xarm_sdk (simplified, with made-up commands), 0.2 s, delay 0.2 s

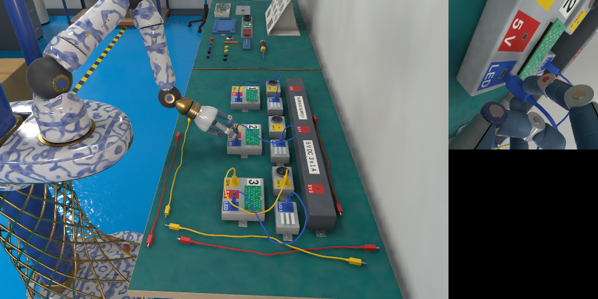R 546 162 67, 83 -2 -55, 55 2 83, 20, tips 0 28 102, 14 0 145, -12 0 145. Base. Camera 581 -858 780, -6 79 -61, 100 6 -2
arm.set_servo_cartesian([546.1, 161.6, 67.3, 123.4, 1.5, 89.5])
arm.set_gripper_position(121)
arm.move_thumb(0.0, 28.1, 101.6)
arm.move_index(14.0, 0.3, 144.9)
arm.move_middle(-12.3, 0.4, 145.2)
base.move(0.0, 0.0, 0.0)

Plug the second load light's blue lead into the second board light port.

arm.set_servo_cartesian([545.3, 161.4, 56.0, 123.4, 1.5, 89.5])
arm.set_gripper_position(32)
arm.move_index(-3.4, -1.0, 136.3)
arm.move_middle(5.7, -1.0, 136.0)
base.move(0.0, 0.2, 0.0)
